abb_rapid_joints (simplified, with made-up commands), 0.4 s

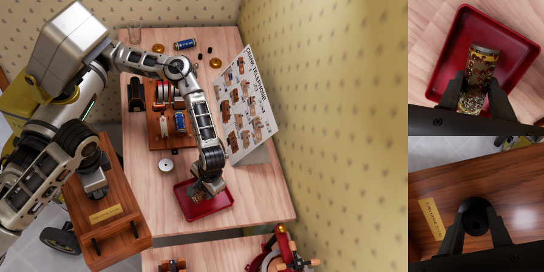R joints 148 60 -96 115 -42 115 20, 262 -244 1054, 0 1 -100, -70 71 0, 32. L joints 105 -5 -112 58 115 -80 -68, 504 -50 801, 0 0 -100, -81 58 1, 35. Torso joints 232. Base. Camera 535 -551 1844, -7 56 -83, 96 27 10
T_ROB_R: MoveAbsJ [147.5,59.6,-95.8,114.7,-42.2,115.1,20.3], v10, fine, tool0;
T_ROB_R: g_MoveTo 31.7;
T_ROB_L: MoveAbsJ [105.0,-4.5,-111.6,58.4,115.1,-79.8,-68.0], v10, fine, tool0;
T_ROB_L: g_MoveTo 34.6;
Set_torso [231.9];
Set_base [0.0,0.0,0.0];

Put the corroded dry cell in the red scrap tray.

T_ROB_R: MoveAbsJ [147.9,59.1,-95.6,113.9,-41.7,115.7,20.3], v10, fine, tool0;
T_ROB_R: g_MoveTo 0.4;
T_ROB_L: MoveAbsJ [102.7,-4.9,-114.2,59.0,114.6,-76.1,-67.6], v100, fine, tool0;
T_ROB_L: g_MoveTo 0.1;
